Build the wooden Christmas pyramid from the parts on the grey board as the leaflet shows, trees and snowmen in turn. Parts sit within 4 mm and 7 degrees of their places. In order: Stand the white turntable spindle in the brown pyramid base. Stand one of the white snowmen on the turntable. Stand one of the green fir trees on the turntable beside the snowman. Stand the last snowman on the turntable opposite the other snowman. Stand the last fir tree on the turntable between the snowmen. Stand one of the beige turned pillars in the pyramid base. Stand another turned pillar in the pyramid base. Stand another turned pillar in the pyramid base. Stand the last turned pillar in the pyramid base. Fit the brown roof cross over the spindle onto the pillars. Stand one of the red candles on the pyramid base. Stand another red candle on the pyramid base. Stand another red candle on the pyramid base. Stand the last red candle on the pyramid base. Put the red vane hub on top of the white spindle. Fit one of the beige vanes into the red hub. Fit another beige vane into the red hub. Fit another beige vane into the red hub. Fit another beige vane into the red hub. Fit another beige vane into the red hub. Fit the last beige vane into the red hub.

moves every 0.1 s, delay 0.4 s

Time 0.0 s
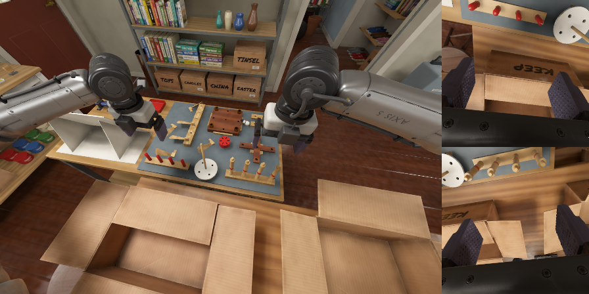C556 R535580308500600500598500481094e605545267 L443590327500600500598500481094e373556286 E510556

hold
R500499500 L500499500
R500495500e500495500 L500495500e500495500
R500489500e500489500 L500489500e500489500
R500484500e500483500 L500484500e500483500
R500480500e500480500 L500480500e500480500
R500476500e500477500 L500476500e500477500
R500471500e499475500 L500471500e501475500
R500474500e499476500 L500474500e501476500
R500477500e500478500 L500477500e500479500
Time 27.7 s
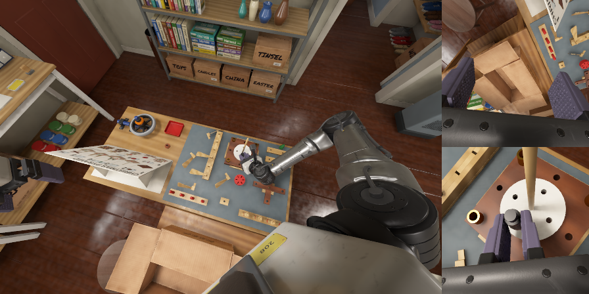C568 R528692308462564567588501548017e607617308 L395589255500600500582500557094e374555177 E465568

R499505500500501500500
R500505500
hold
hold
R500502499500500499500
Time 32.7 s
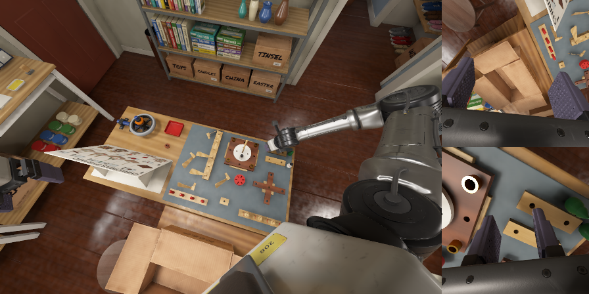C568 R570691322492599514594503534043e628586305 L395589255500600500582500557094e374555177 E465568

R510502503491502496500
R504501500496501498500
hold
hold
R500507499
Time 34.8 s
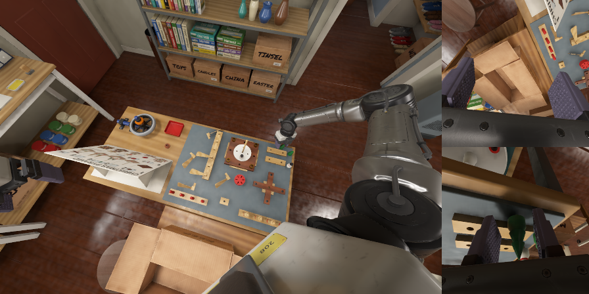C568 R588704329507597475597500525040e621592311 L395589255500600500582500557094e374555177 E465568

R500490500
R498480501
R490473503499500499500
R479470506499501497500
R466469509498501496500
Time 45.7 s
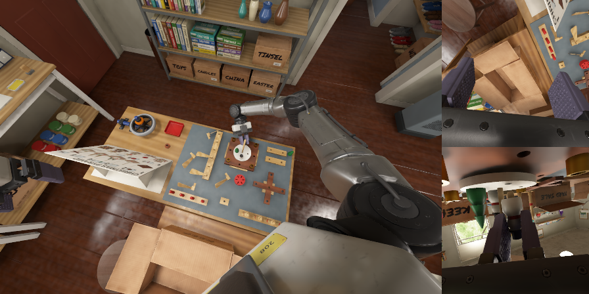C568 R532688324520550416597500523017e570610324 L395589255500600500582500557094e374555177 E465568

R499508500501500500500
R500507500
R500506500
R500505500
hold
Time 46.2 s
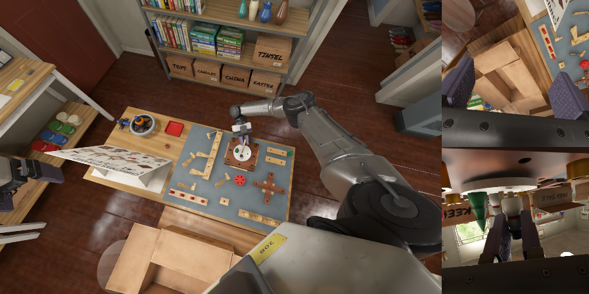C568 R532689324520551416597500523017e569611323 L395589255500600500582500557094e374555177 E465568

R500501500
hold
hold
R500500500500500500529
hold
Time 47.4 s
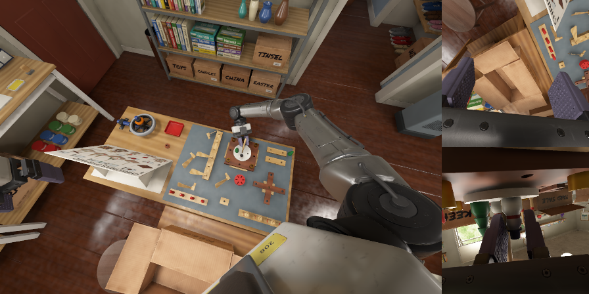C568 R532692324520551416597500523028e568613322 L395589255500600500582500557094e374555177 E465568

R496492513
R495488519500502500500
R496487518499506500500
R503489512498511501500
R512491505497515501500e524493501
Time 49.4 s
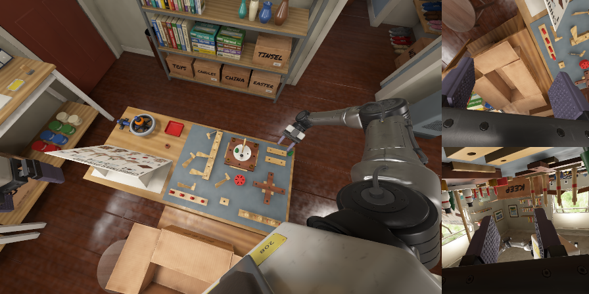C568 R584686317436539434572501430046e623599306 L395589255500600500582500557094e374555177 E465568

R525512499499516501500e513520472
R526515501499518502500e510526469
R526517502499519502500e505528471
R520518505499517502500e497528478
R513516506500514501500e495524485
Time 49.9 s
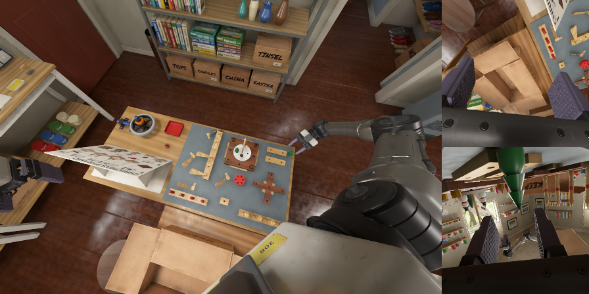C568 R597690316420537452552501415046e632603295 L395589255500600500582500557094e374555177 E465568

R505509504
R502502502500502500500
hold
hold
R493503498
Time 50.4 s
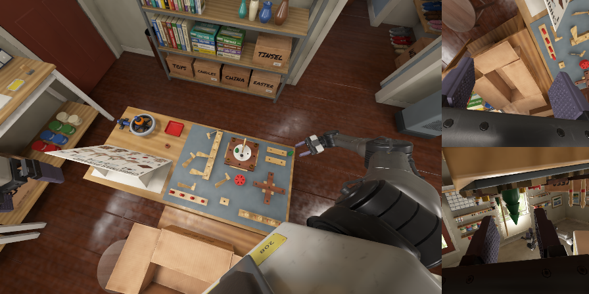C568 R607698317409534476525500403046e633616282 L395589255500600500582500557094e374555177 E465568

R487505497e501505494
R483507496e501507490
R483507496e500508490
R484506496e500506492
R487504497e500504494
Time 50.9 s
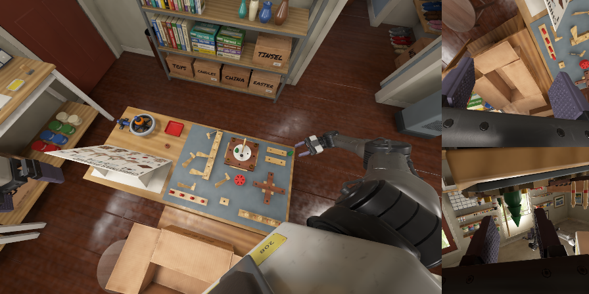C568 R606698317409534476525500403046e633617281 L395589255500600500582500557094e374555177 E465568

R492503498
hold
hold
hold
R501500500500500500460
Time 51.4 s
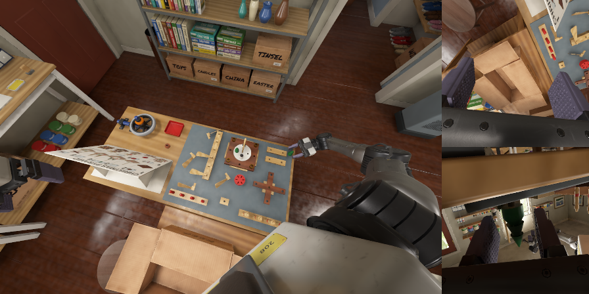C568 R599701315409534476525500403046e633621277 L395589255500600500582500557094e374555177 E465568

R500500500500500500460
R500500500500500500460
R500500500500500500460
R500500500500500500467
hold
R500498500
R500491500
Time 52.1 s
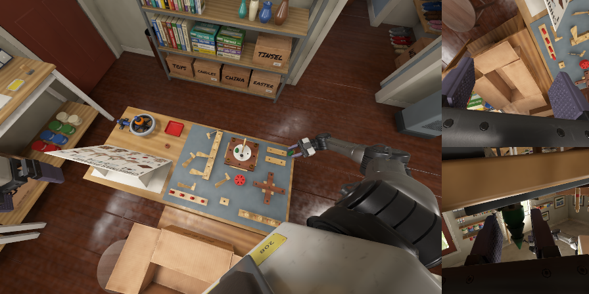C568 R598702315409534476525500403034e633621277 L395589255500600500582500557094e374555177 E465568

R499483500e513487493
R490481500500501500500e514488489
R478484499500503500500e512491487
R463489499500504500500e507500484
R454493498500504500500e502512479
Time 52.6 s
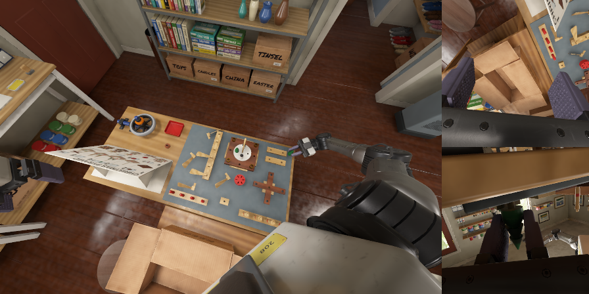C568 R598700315409534476525500403023e634620277 L395589255500600500582500557094e374555177 E465568

R448496498500504501500e496521478
R446497498500504501500e493519485
R446497499500505500500
R446497499500505500500
R446496498500506500500
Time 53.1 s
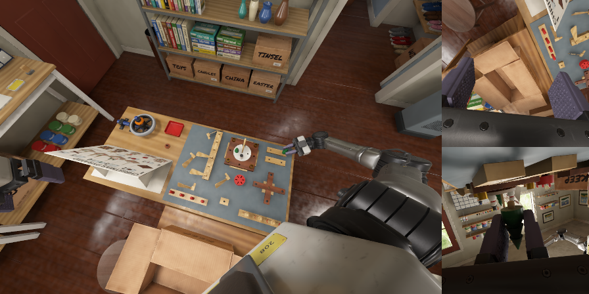C568 R584694315408535480521500402023e638618269 L395589255500600500582500557094e374556177 E465568

R447495498500506500500
R451494499500507500500
R457495500500508500500
R465497500500508500500
R475500500500506500500
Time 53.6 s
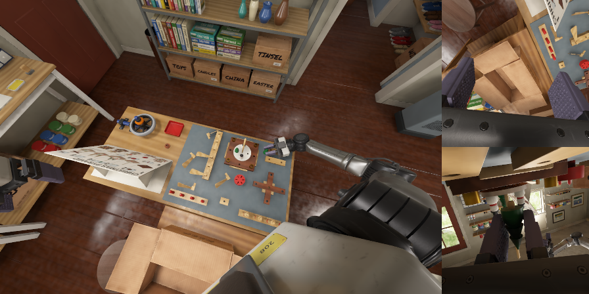C568 R556692314407534488513500401023e634626265 L395589255500600500582500557094e374555177 E465568

R487500500
R496500500500501500500
R500500500
hold
hold
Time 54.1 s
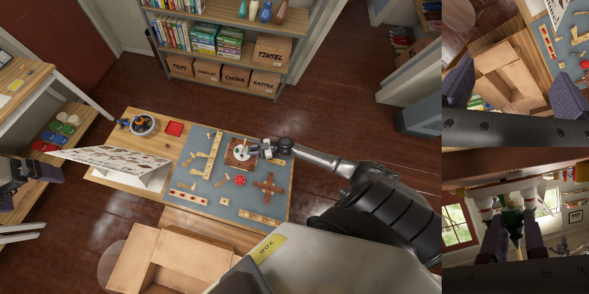C568 R536690314406534500500500400023e629632266 L395589255500600500582500557094e374555177 E465568

R501503500501500500500
R501505499502500500500
R501506499
R501505500
R501505501
R500504500
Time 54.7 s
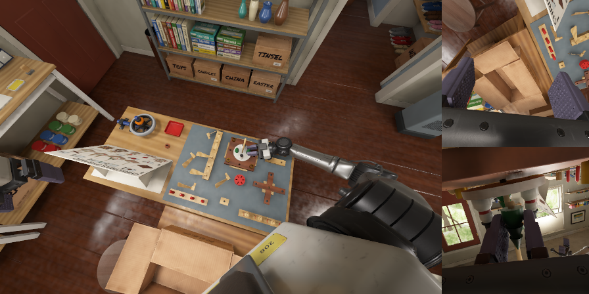C568 R535690315406534501499501400023e629632265 L395589255500600500582500557094e374555177 E465568

R499505499
R500505500
hold
R500501500
hold
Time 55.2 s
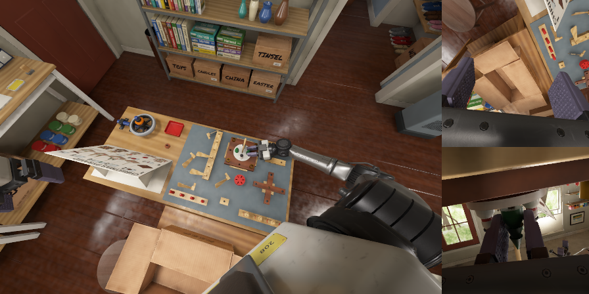C568 R535693314406534501499502400023e627634264 L395589255500600500582500557094e374555177 E465568

hold
hold
R500500500500500500516
hold
hold
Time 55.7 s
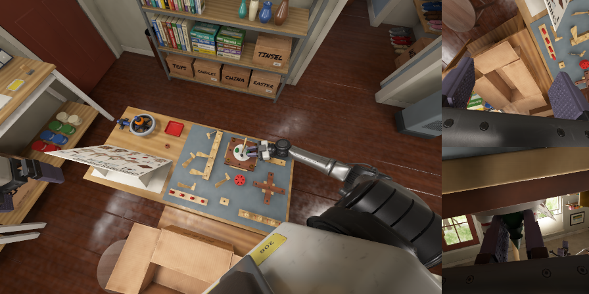C568 R535694314406534501499502400023e627635264 L395589255500600500582500557094e374555177 E465568

hold
hold
hold
R502499500
R510496500
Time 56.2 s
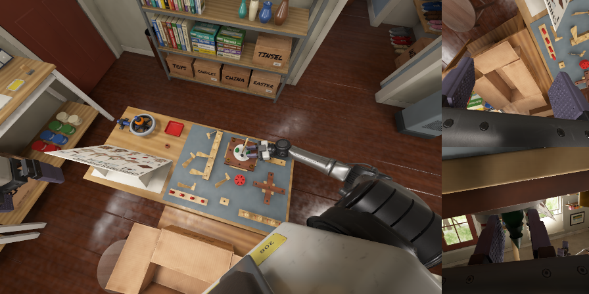C568 R535694314406534501499502400037e627635264 L395589255500600500582500557094e374555177 E465568

R520492499
R526490493500494499500
R525490484501487498500
R522492469502481498500e518476508
R520495453502477497500
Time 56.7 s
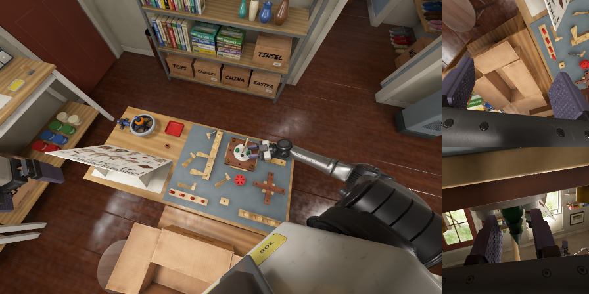C568 R538693314406534501499502400039e628634263 L395589255500600500582500557094e374555177 E465568

R518497442501476497500
R516497440502476497500
R516498439502476497500
R516498439501477497500
R516498439501477497500
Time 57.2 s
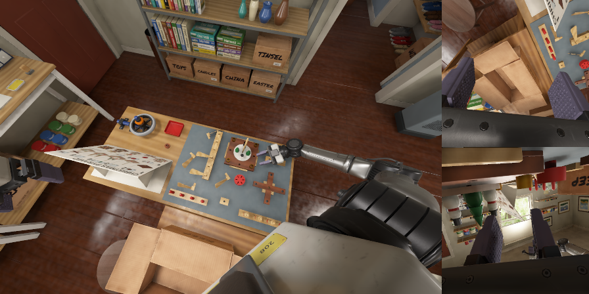C568 R549689299411538476527504404039e637623265 L395589255500600500582500557094e374555177 E465568

R516498439501476497500
R517497440502474497500
R518497441502473497500
R519497442502472497500
R518498446502473497500
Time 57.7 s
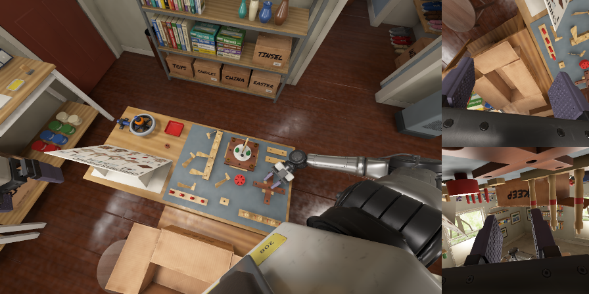C568 R557688268430544444564504423039e643613266 L395589255500600500582500557094e374555177 E465568

R514498459502477497500
R510499472501482497500
R505499486501490498500
R502500495500496500500
hold
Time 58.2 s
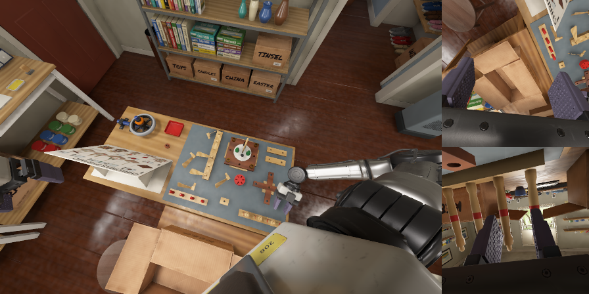C568 R565687241461549422590502456039e643609270 L395589255500600500582500557094e374555177 E465568

hold
hold
hold
R498503494
R496506489
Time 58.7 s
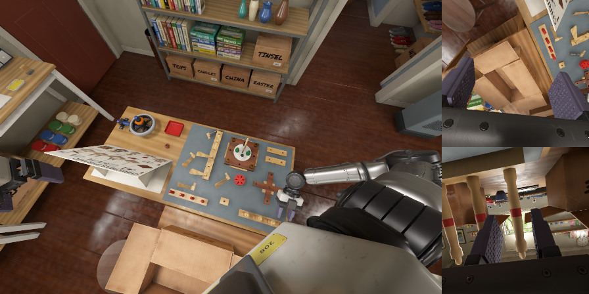C568 R568686233476550417596500472039e642611270 L395589255500600500582500557094e374555177 E465568

R495509484
R495509484
R496508485
R497507488
R498505493
hold
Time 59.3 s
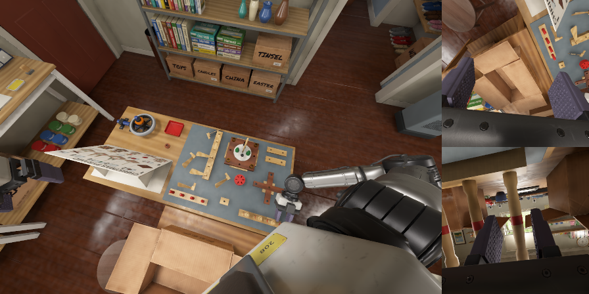C568 R567689229476550417596500472039e642614267 L395589255500600500582500557094e374555177 E465568

R500500500
hold
R500500500500500500462
R500500500
hold
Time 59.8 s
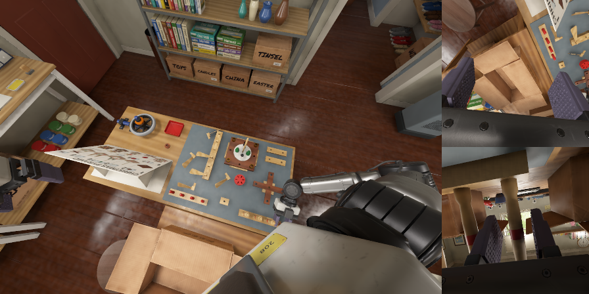C568 R565691224476550417596500472039e641617264 L395589255500600500582500557094e374555177 E465568

hold
hold
hold
hold
hold
R500498500
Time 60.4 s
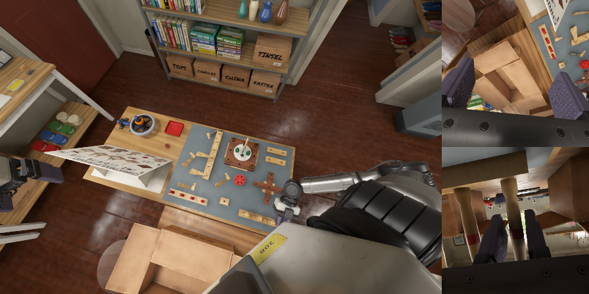C568 R566691225476550417596500472021e641617264 L395589255500600500582500557094e374555177 E465568

R500490500
R500481501
R499477507
R497478515
R494484530
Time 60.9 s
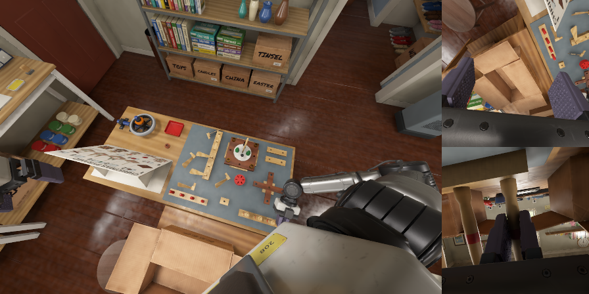C568 R566691225476550417596500472015e641617264 L395589255500600500582500557094e374555177 E465568

R491491544
R488497554
R487500556
R487501557
R488501558500500499500
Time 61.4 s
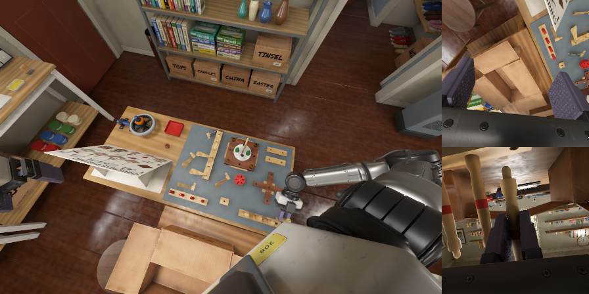C568 R564681233476550417596500472015e642611270 L395589255500600500582500557094e374555177 E465568

R488501558
R488501557
R488501557
R488501557
R488500558
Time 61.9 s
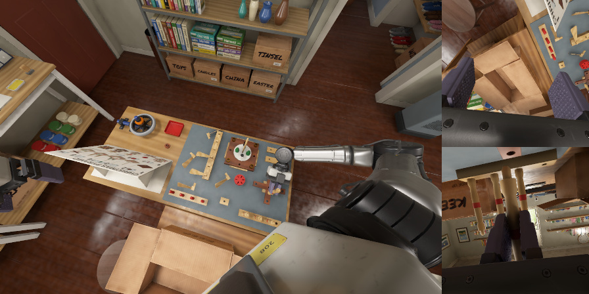C568 R559681259476550417596500472015e636614279 L395589255500600500582500557094e374555177 E465568

R487500557
R486500557
R485501556
R483502555
R480504553501500500500
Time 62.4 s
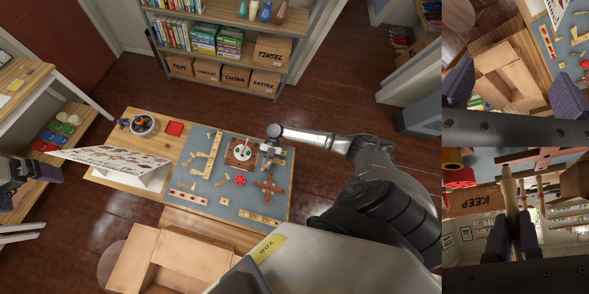C568 R552681292476550417596500472015e625622287 L395589255500600500582500557094e374555177 E465568

R476507547e453504527
R474508539e453501525
R476508530e458501519
R481507520e467502512
R489505510
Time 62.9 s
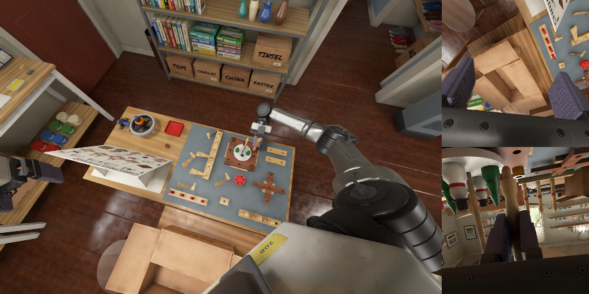C568 R544681321476550417596500472015e606629299 L395589255500600500582500557094e374555177 E465568

hold
R500501500500500500500
hold
hold
R500503500
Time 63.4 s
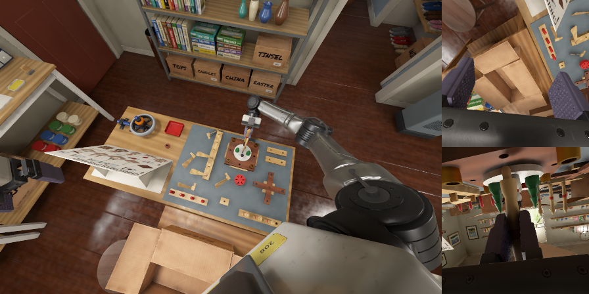C568 R534684332476550417596500472015e587629308 L395589255500600500582500557094e374555177 E465568

R500506500
R500507500
R500506500
R500505500
R500506500
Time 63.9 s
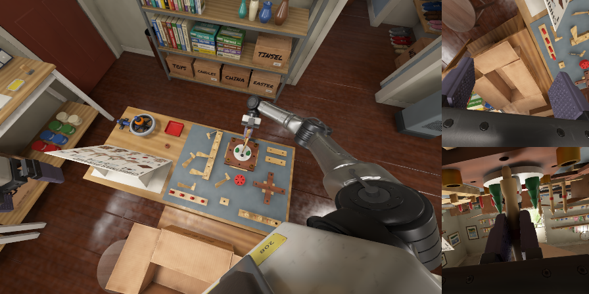C568 R535685332476550417596500472015e587629308 L395589255500600500582500557094e374555177 E465568

R500507500
R500508500
R500506500
hold
hold
